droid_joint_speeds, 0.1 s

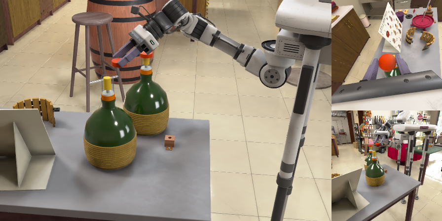R joints 1 110 -65 97 -110 79 55, 639 489 372, 55 59 -60, 73 -69 0, 46. Torso joints 531. Base. Camera 20 1502 819, 37 -81 -47, -91 -42 2

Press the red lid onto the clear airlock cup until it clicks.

[-0.03, -0.16, -0.17, -0.18, -0.13, -0.21, -0.16, 0.63, 0.001, 0.000, 0.000, 0.00]
